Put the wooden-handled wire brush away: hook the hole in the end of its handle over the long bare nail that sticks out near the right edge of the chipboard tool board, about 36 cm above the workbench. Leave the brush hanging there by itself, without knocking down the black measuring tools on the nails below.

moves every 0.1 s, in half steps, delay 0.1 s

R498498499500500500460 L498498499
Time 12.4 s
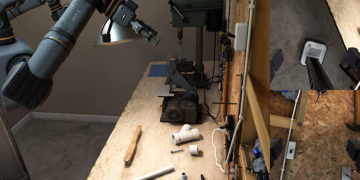C527 R512554438576565493501509600106e431558382 L400582609528596502573480435106e306550599

R503508503507500502460
R510524514517502508460
R523548529531504514460
R532570541543506521461
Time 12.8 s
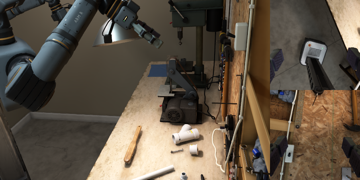C527 R513557439574567496502503600088e432560382 L400582609528596503573480435106e306549598

R534588553553510527500
R533598559555512532500
R526606563554514537500e543564521 L498500499
R516612566551516540500
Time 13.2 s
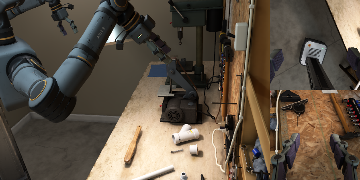C527 R519573449562577515510474596055e441571385 L400582609528596502573480435106e306549598

R504614567549518540500
R495616570542518540500
R488618568538518539500
R480618568534518540500
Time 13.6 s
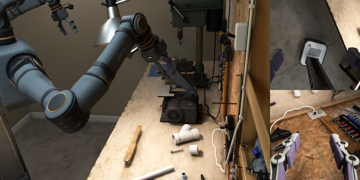C527 R520596463541585534532452582055e448586391 L400582609528596503573480435106e306551599

R473618566530518539500
R465614568527518538500
R458612566523518537500
R452610565521520538500
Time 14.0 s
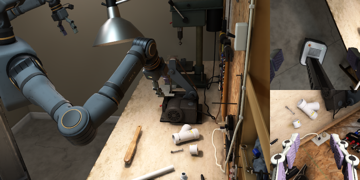C527 R516615473527586544550449570055e449598395 L400582609528596503573480435106e306551599

R446610565518522536500
R443608564518524536500
R441606562516526535500
R439604563516530535500
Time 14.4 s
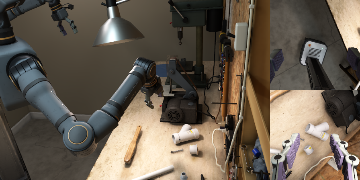C527 R507635485514585551570455556055e446614402 L400582609528596503573480435106e306551599

R439604563514536536500
R438604561514540536500
R440606560512546534500
R441606558509550533500
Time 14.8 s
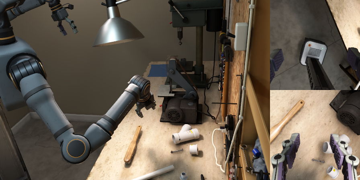C527 R497654496507583556589469534055e437631411 L400582609528596503573480435106e306551599

R446602552507554533500
R450596545505556532500
R456584537502554529500
R461572530500548523500
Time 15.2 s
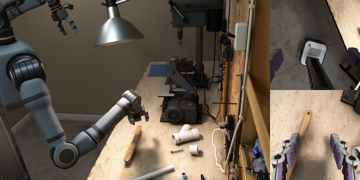C527 R487672506509582557599488502055e421645424 L400582609528596503573480435106e306551599

R469558521499538519500
R475544515498530515500
R484526509498520509500
R490512503499510504500
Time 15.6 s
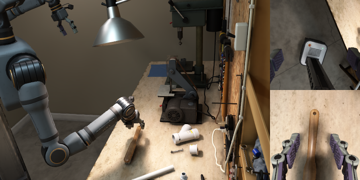C527 R482683510513584553598499479055e409650435 L400582609528596502573480435106e306551599

L499498496
hold
hold
hold
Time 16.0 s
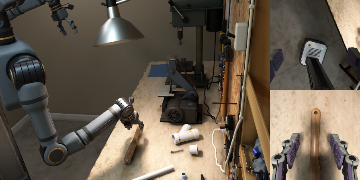C527 R481684510513584553597500476055e407651436 L400582609528596502573480435106e306550599

hold
R499498496
R499496496
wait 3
R500514508
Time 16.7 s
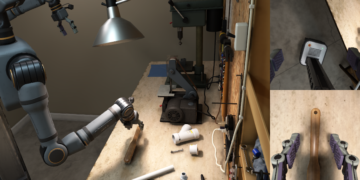C527 R481683510513584553597500476055e407651436 L400582609528596502573480435106e306550599

R503530518500502500500
R506548529
R508554535500504500500
R508552535
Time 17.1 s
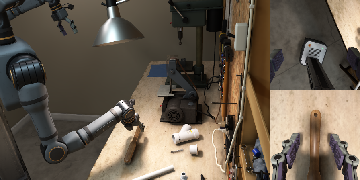C527 R482689514513584553597500475055e406651440 L400582609528596502573480435106e306550599

R508542529
R505532519
R503522512
R502512506
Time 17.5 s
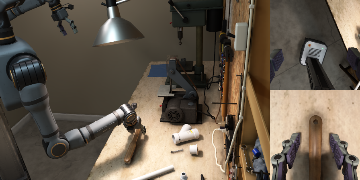C527 R483697519514584552597500474055e405652448 L400582609528596502573480435106e306550599

hold
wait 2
R499498496500500500465
hold
hold
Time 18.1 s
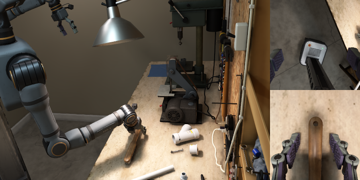C527 R483698520514584552597500474055e405652449 L400582609528596502573480435106e306551599

hold
hold
hold
R499496498502500499500
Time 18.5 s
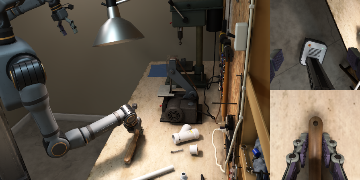C527 R483698520514584552597500474022e405652449 L400582609528596502573480435106e306550599

R499478498504500499500
R499454496506500498500
R498424494508500498500
R498400492510500497500
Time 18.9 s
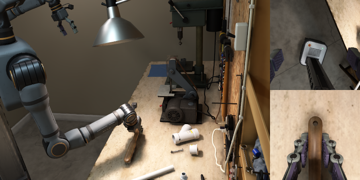C527 R483695520514583554597500474022e405652448 L400582609528596502573480435106e306550599

R497382490512500497500
R497374488513500496500
R494376487513500496500
R494382485513498496500
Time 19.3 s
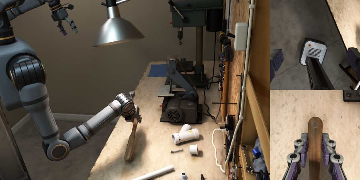C527 R483676519516579559597500474022e407651443 L400582609528596502573480435106e306551599

R493390483513498496500
R495394481512498497500
R496394478512500499500
R495394476512500499500
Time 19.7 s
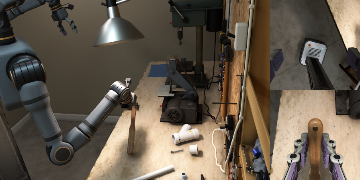C527 R482656516518574565597499474022e414649434 L400582609528596502573480435106e306551599

R502390468513504496500
R510390460513510496500
R530410450510522497500
R550440442508534498500
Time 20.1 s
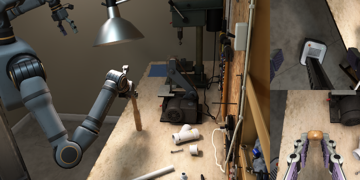C527 R483637511521569569596500471022e428638415 L400583609528596502573480435106e306551599

R566470438504542499500
R572486438503546497500
R573494440501546498500
R571496441501546498500
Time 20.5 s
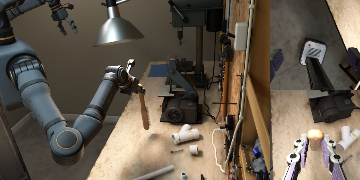C527 R493630501537567564587500450022e439611393 L400582609528596502573480435106e306551599

R568498437501546498500
R567498434501548498500
R564498430501548498500e513420488
R561496429502548499500e509458495
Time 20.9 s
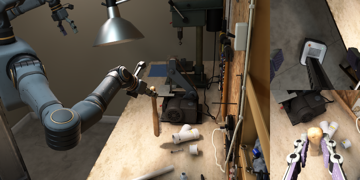C527 R506630491554566552569500428022e442592387 L400582609528596502573480435106e306550599

R559496428500546500500e502492499
R556496426500546500500e496540507
R554498425499548498500e490562509
R551498423499548498500
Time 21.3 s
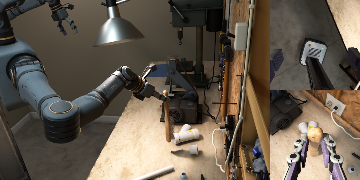C527 R518630479567566535547500411022e442589387 L400582609528596502573480435106e306550599

R548498420499548498500
R548498420501548498500
R545498417499548498500
R543500417500546500500
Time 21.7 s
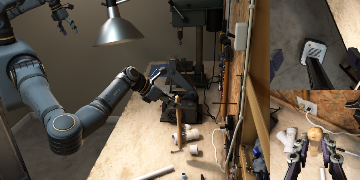C527 R528629466575565515519500402022e441600389 L400582609528596502573480435106e306550598

R537498423500542500500
R533498431499538498500
R525498441499534498500
R519500449499528498500
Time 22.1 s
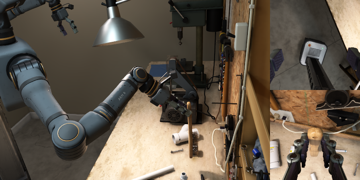C527 R536629452576565495493500400022e442609394 L400582609528596502573480435106e306550598

R514500461500520500500
R508498471500514500500
R503498482500508500500
hold
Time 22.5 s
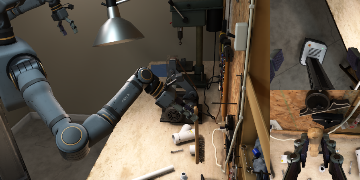C527 R540630445575565484479500402022e442612397 L400582609528596502573480435106e306550598

R497498497499502498500
hold
hold
R499488496500500500490
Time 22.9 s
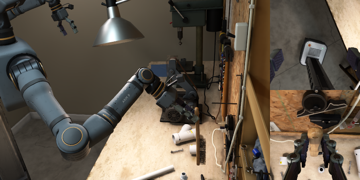C527 R540630444575564482477500403022e442613397 L400582609528596502573480435106e306550598

R504478491500500500490
R508464483501500502490
R513458480501500504500
R517456479501500504500
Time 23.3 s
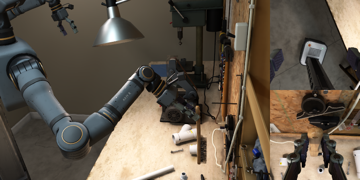C527 R541627443574565482477500403022e443611397 L400582609528596502573480435106e306550598

R519460480501500504500
R520468482
R519478486501500502500
R516486491
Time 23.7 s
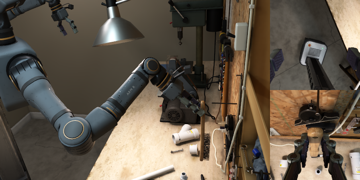C527 R545620439572567483477500403021e446608397 L400582609528596503573480435106e306550598

R511492495
hold
hold
hold
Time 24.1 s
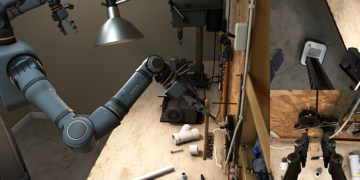C527 R548619438572568483477500403021e448609400 L400582609528596503573480435106e306550598

hold
hold
hold
R496498499
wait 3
R497496497
R499496496
R503496495
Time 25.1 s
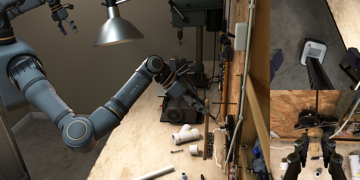C527 R548619438572567483477500403021e448609400 L400582609528596503573480435106e306550598

R505498496
R509498495
R511498495
R515496494
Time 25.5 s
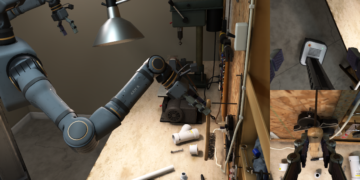C527 R549619438572568483477500403021e448610401 L400582609528596503573480435106e306550598

R515498494
R515498496
R513498494
R509498495
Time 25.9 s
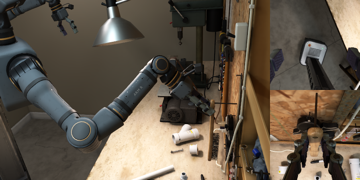C527 R552619437572568483477500403021e450612404 L400582609528596503573480435106e306550598

R507498496
hold
hold
hold
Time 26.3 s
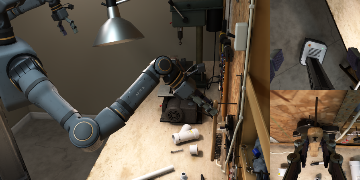C527 R554619437572568483477500403021e451613406 L400582609528596503573480435106e306550599

R496500499500500500533
hold
hold
hold
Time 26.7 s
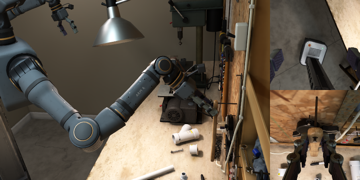C527 R554620437572568483477500403025e451613406 L400582609528596502573480435106e306550598

hold
R498498499
hold
hold
R496498499
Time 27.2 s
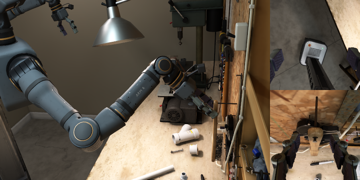C527 R554620437572568483477500403055e451613406 L400582609528596502573480435106e306550598

R486498502
R475500507
R458504514
R443506520
